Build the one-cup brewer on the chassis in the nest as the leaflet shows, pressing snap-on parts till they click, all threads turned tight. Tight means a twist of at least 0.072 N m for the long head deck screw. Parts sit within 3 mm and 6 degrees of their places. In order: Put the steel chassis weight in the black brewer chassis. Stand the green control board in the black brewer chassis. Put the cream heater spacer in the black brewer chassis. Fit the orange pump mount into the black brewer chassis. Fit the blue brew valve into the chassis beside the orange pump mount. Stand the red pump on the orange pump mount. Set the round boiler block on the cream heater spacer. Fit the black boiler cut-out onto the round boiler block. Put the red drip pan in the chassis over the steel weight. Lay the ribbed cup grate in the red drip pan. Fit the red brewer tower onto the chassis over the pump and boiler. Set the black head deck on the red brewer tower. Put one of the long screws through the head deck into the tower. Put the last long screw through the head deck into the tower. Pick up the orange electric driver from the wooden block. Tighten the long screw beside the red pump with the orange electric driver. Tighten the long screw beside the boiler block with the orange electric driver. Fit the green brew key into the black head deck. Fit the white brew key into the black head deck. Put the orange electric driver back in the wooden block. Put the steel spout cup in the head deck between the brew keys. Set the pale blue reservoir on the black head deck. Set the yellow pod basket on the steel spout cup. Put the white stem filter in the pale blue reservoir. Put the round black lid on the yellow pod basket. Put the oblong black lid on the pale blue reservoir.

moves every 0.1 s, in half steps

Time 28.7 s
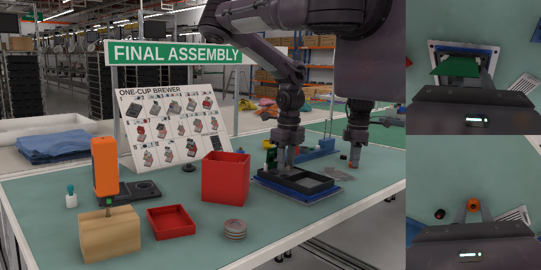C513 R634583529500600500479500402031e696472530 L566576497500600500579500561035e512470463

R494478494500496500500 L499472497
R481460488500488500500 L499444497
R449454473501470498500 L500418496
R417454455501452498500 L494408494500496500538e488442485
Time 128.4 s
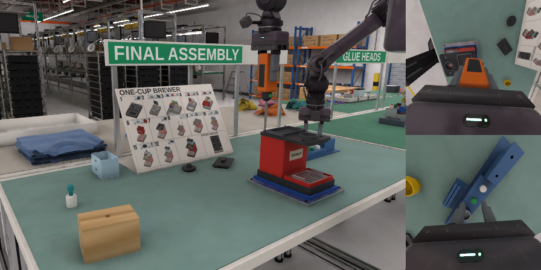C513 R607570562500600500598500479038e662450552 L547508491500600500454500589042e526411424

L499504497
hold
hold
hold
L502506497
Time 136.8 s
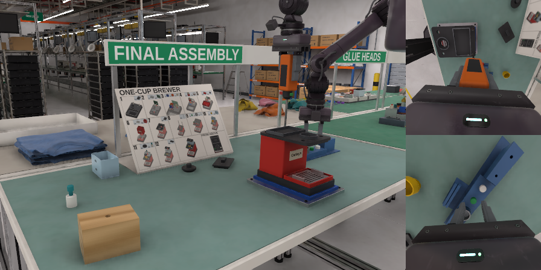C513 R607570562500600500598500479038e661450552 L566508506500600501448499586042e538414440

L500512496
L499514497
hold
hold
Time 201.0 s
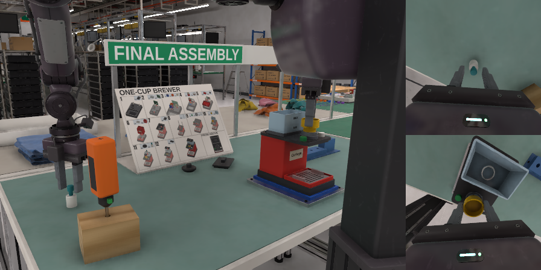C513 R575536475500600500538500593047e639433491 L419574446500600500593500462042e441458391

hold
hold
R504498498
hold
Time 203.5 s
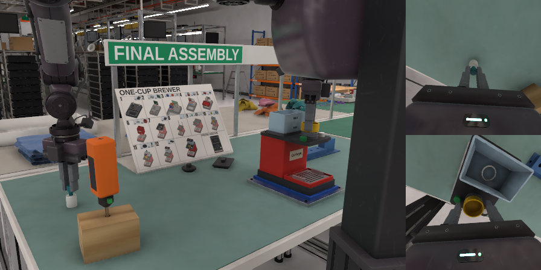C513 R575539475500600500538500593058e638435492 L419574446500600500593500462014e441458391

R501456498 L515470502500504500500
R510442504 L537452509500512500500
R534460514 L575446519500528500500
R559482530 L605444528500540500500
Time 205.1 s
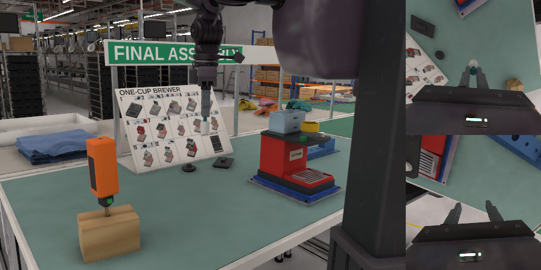C513 R620539502500600500538500593058e679438471 L506529473499600501503501400014e446443431

L613446531498544499500e579412604
L615446532501544498500e590420587
L616446533501542498500e595430574
L615450532500544500500e597448568
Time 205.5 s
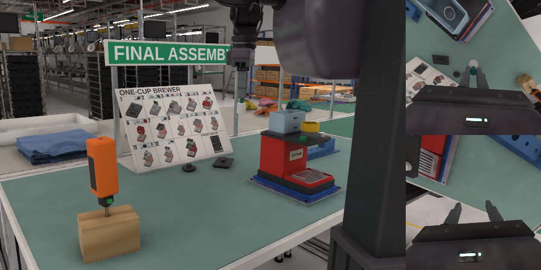C513 R621539502500600500538500593058e679438471 L531517480499600500470500405014e465424451

L615456532500544500500e598464562
R498498499 L615470534499544497500e603476555
L617498536499546497500
L602532529501540498500
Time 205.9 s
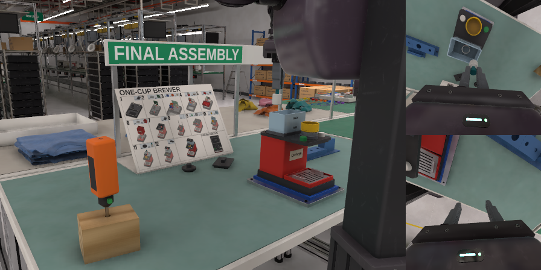C513 R621539502500600500538500593058e679438471 L557514488500600500439500420014e489418463

L565562517503524499500
L526574507503512499500
L503560499501504498500e511544524
L494538499
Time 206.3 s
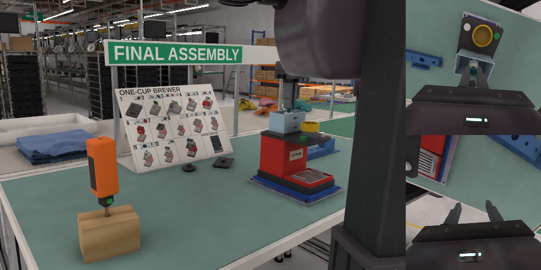C513 R621539502500600500538500593058e679438471 L564528490500600500433500426014e499426471

L495516497
L499504497
hold
hold
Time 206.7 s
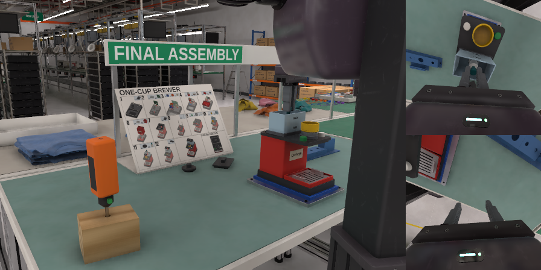C513 R621539502500600500538500593058e679438471 L564529490500600500433500426014e499428472

hold
L495498497
R495496497 L493498496
R493496496 L492498497
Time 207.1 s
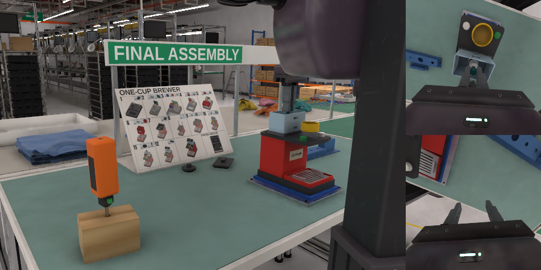C513 R620539502500600500538500593058e679438471 L563529490500600500433500426014e499427472

hold
hold
L498500496499500502500
L501506498493500507500
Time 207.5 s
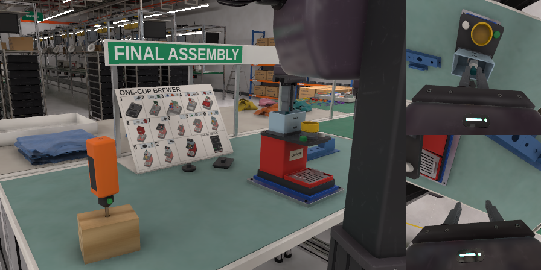C513 R620539502500600500538500593058e679438471 L563530490499600499433499426014e499427472

L504512500490500512500
L504514500492500509500
L503510499
L503504499
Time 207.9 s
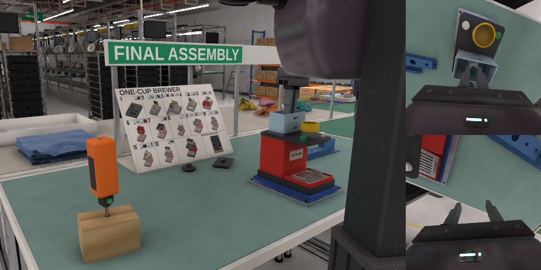C513 R620539502500600500538500593058e679438471 L564532491493600494433491426014e505429473

L502502501
L498504499507500493500
L498506496511500486500
L498504496509500489500
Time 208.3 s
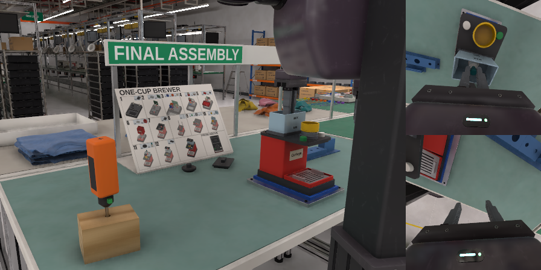C513 R620539502500600500538500593058e679438471 L564533491499600499433499426014e502430473

hold
hold
hold
L498504496
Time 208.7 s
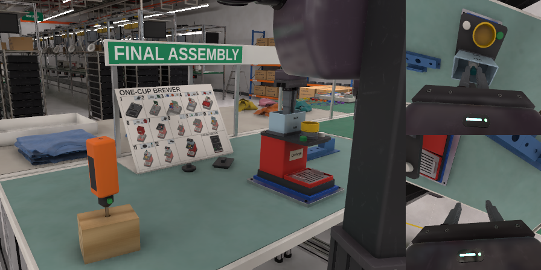C513 R620539502500600500538500593058e679438471 L564533491499600500433499426014e501430473

L496508495
hold
L496504495
hold
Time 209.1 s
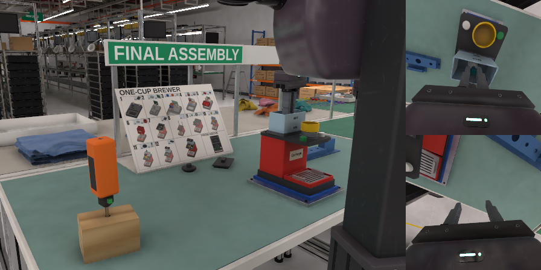C513 R620539502500600500538500593058e679438471 L564534491500600500433500426014e500430473

hold
hold
L498500496500500500511
hold
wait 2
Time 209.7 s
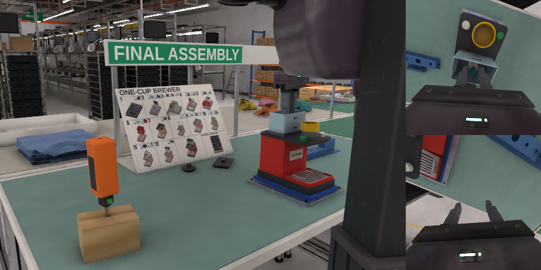C513 R620539502500600500538500593058e679438471 L563534490500600500433500426025e500430473

L498494496
L498466496
L493442500500498500513
L467452508500488500500
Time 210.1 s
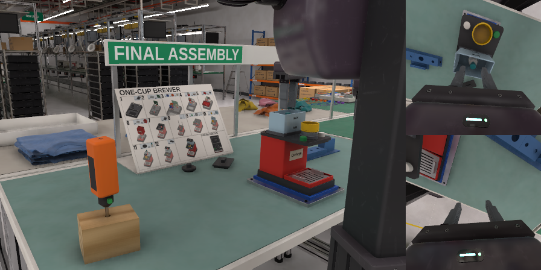C513 R620539502500600500538500593058e679438471 L562526491500600500434500425038e498427471

L437476517500478500500
L408500530500470500500
L392520536500466500500
L392548534500464500500
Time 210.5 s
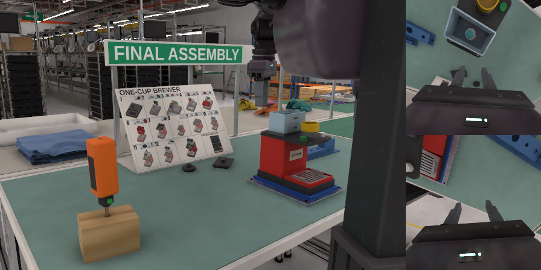C513 R620539502500600500538500593058e679438471 L542528498500600500454500411038e484427466

L400568532500466500500
L404578529500468500500
L404578529500468500500
L404578529500468500500
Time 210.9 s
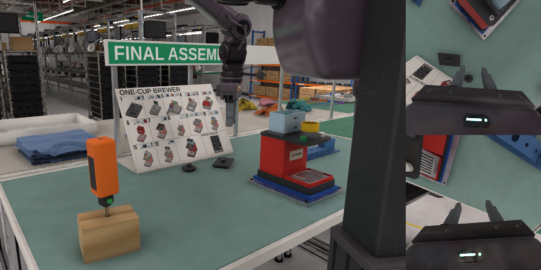C513 R620539502500600500538500593058e679438471 L520545505500600499478499403038e473437463

L403578531502468501500
L403578531502466501500
L404578529503466499500e479562492
L406578529503468499500e487562494
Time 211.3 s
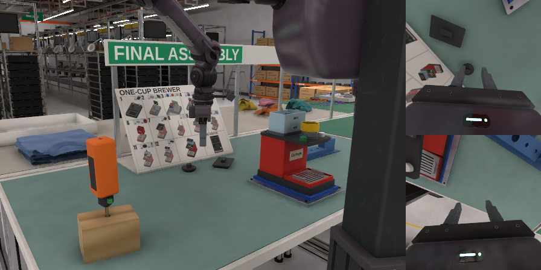C513 R620539502500600500538500593058e679438471 L502561512500600500500500400038e467449461

Re494502506 L415574527500472500500e501554503
L448552515500482500500
L483530504502494501500
hold
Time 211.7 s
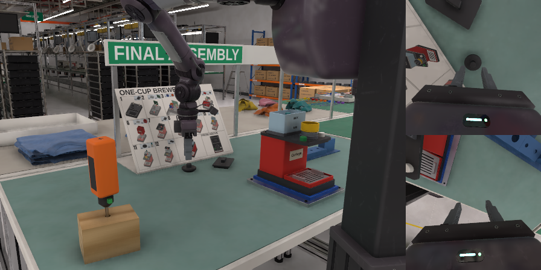C513 R620539502500600500538500593058e679438471 L489574515500600500514500401038e466457461

L504500498
hold
hold
hold
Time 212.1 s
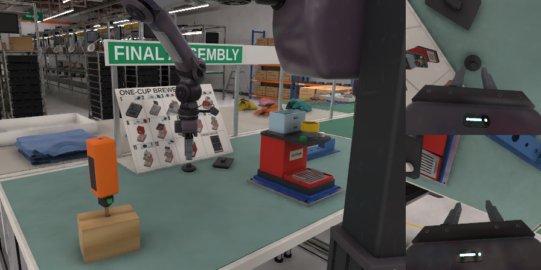C513 R620539502500600500538500593058e679438471 L490574516500600500514500401038e467457461

hold
L502498497
L504498498
L504498498
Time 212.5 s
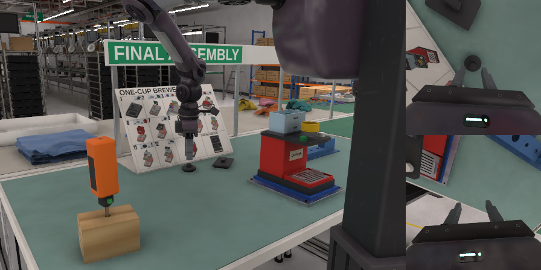C513 R620539502500600500538500593058e679438471 L490574516500600500514500401038e467457461

hold
hold
hold
L500522500
L500544500
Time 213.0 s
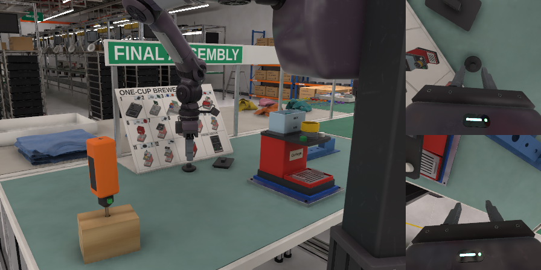C513 R620539502500600500538500593058e679438471 L490576516500600500514500401038e468459462

L500538500
L498520499500500500470
L499508497
hold
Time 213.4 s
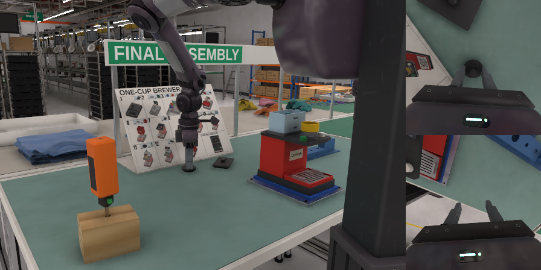C513 R620539502500600500538500593058e679438471 L490582516500600499514499401038e470463463

hold
hold
hold
hold
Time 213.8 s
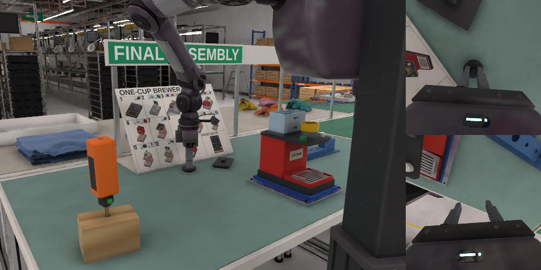C513 R620539502500600500538500593058e679438471 L490582516500600500514500401016e470463463

hold
L501494498
L504476498500502500500
L511454493500504500500
L536434480500512500500
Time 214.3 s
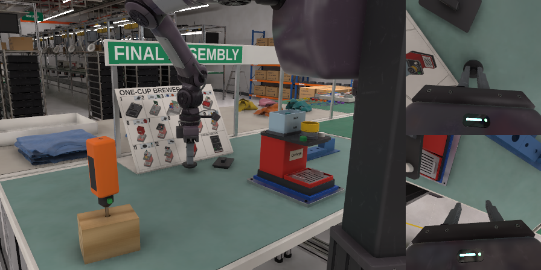C513 R620539502500600500538500593058e679438471 L491577516500600500512500401016e468459462

L562420465500522500500
L575414460500526500500
L577414461500528500500
L574416461500528500500
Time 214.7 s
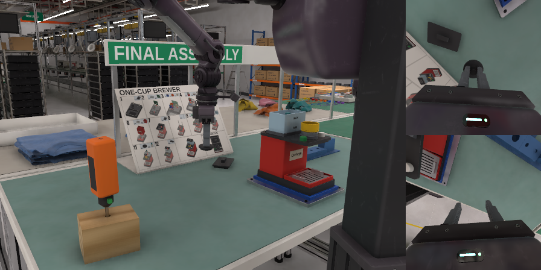C513 R620539502500600500538500593058e679438471 L507558508500600501494501400016e466448460

L574418461498526499500
L577416461498526499500
L575416460499526502500
L575416460499526502500e533450511
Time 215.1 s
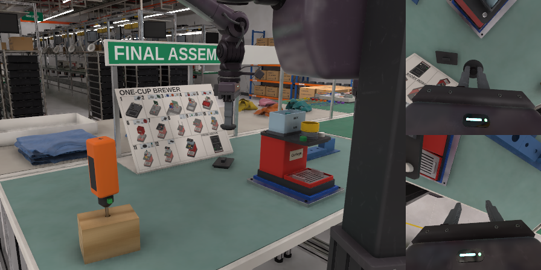C513 R620539502500600500538500593058e679438471 L523540500500600501473500404016e469438461

L576416462498526499500
L578420459498528499500
L581430457500528500500
L591452453500532500500
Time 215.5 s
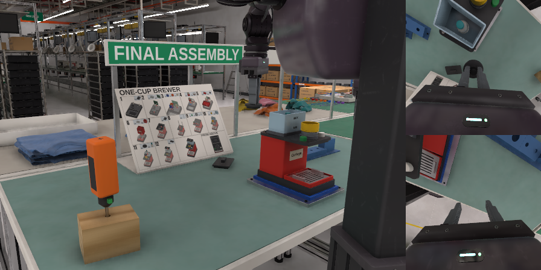C513 R620539502500600500538500593058e679438471 L541523491500600501454500411016e477428463

L600476449498536499500
L606494448498538499500
L604506447500538500500
L595528451501534498500e591506528
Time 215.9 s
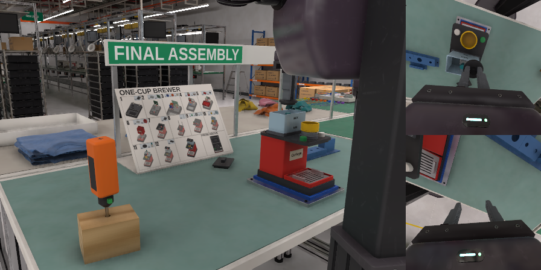C513 R620539502500600500538500593058e679438471 L564520480499600500430499428016e496426470

L581544457499530497500
L545540474499518497500
L513526491501504498500
L497512498
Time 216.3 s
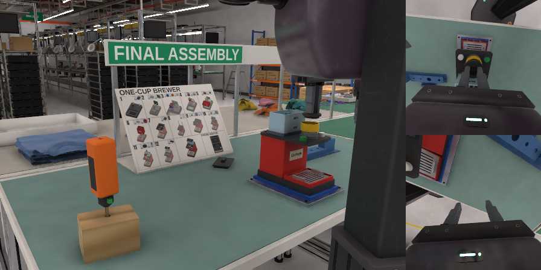C513 R620539502500600500538500593058e679438471 L576529475500600500421500439016e508429474

L494502499
hold
hold
L501506498506502506500
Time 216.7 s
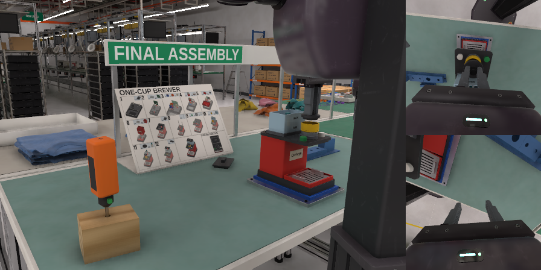C513 R620539502500600500538500593058e679438471 L575529475500600500421500438016e508429474

L500512500512502510500
L498512499510500506500
L498508496503500502500
L500504493
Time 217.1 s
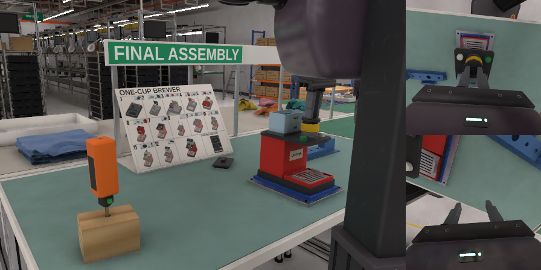C513 R620539502500600500538500593058e679438471 L576532475495600506421500439016e513429474

L503502492
L501502494494500494500
L499504497489500491500
L497504498491500492500
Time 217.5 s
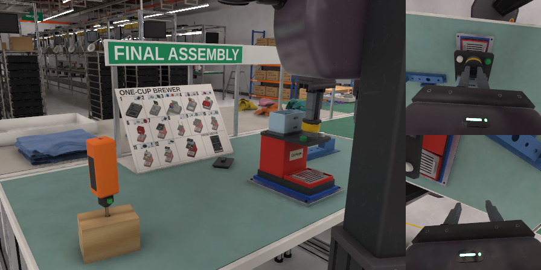C513 R620539502500600500538500593058e679438471 L576532474499600502421500439016e510431475

hold
hold
hold
L499510497
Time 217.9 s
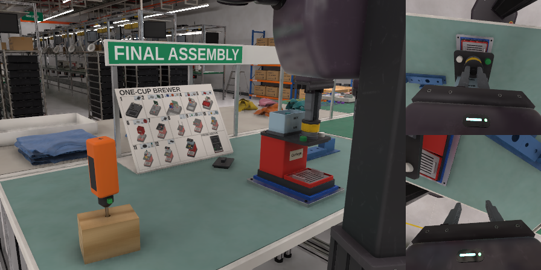C513 R620539502500600500538500593058e679438471 L576533475500600500421500439016e509431475

L498520499500500500500
L498518499
hold
L499516497
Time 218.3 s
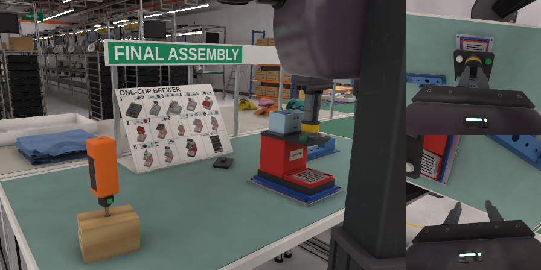C513 R620539502500600500538500593058e679438471 L576533475500600501421500439016e509432475

hold
hold
L499508497
L499502497500500500512
L499500497
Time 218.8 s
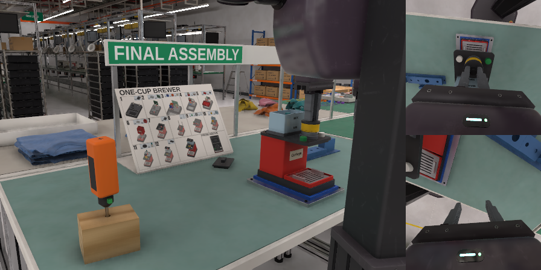C513 R620539502500600500538500593058e679438471 L576533475499600500421500439016e510432475

hold
hold
hold
hold
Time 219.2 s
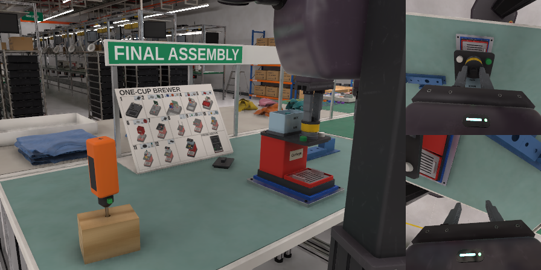C513 R620539502500600500538500593058e679438471 L576533475499600500421500439028e510432475

L498494496
L498470496
L496448500500496500512
L483456515500482500500
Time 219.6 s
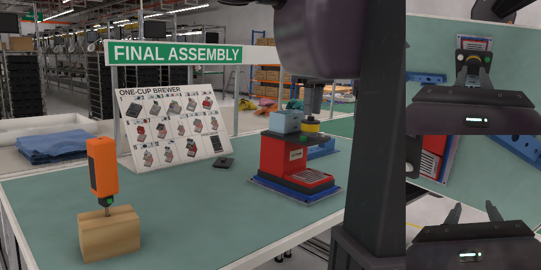C513 R620539502500600500538500593058e679438471 L576527475500600500421500438028e508428474

L465476533500464500500
L451486547500446500500
L440488559500434500500
L437492562500430500500e456488484
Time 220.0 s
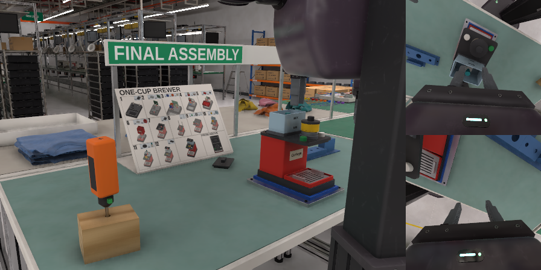C513 R620539502500600500538500593058e679438471 L566523485500600500450500413040e498428472

L437498562500430500500e465488485
L441500560503430499500e465506492
L440510559502430501500e466520498
L438534561500432500500e475534503
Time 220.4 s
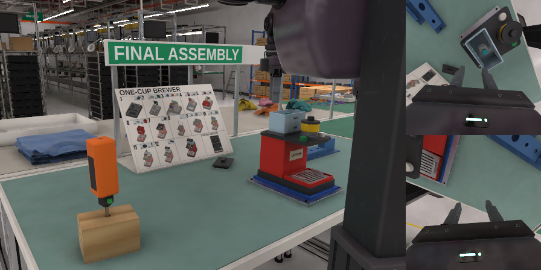C513 R620539502500600500538500593058e679438471 L552524499500600500503500400040e490429469

L437560562500432500500
L438578561502434501500
L442584558503438499500
L444586555503438499500
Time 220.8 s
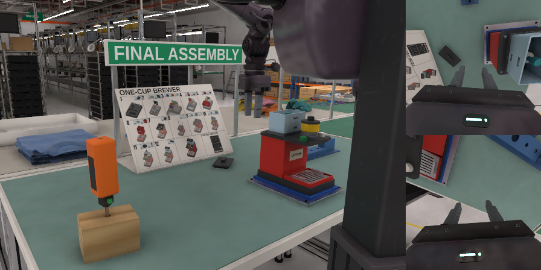C513 R620539502500600500538500593058e679438471 L541538512500600500546500411040e486440471

L444588555502436501500
L444588555500438500500
L444588555503438499500
L447586554503438499500
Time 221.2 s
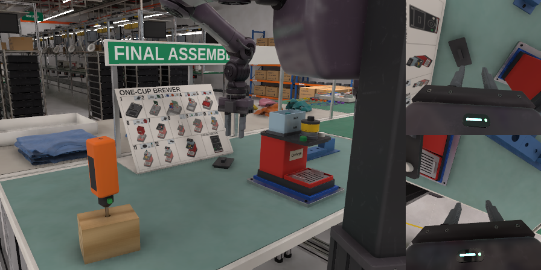C513 R620539502500600500538500593058e679438471 L527560526500600499586500449040e487455473

L453580549503446499500
L472556530503468499500
L493530507
L501510498
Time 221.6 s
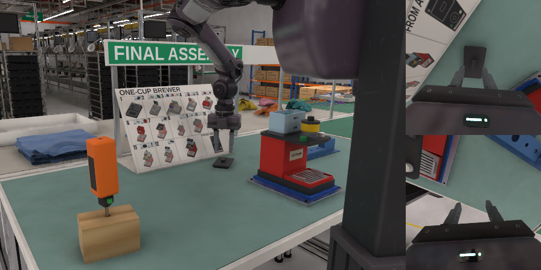C513 R620539502500600500538500593058e679438471 L520573533500600500596500473040e492466474

hold
L499498497500500500500
hold
hold
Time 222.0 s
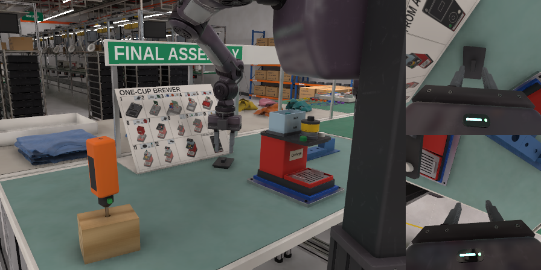C513 R620539502500600500538500593058e679438471 L520574533500600500596500473040e493466474

L499524497
L499546494
L499540494
L499520497500500500460
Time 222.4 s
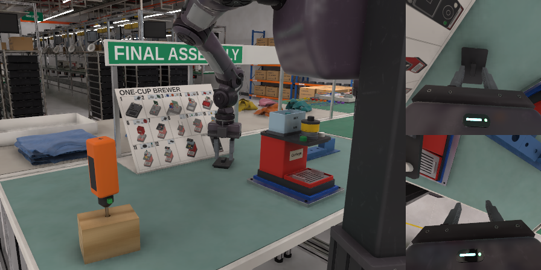C513 R620539502500600500538500593058e679438471 L520581533500600500596500473040e496471474

L498508496
hold
hold
hold
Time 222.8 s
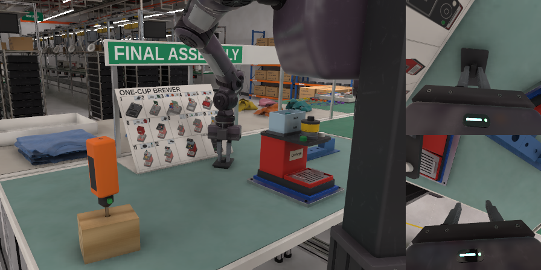C513 R620539502500600500538500593058e679438471 L520582533500600500596500473013e497472474

hold
L499494497
L501476494
L506454490500504500500
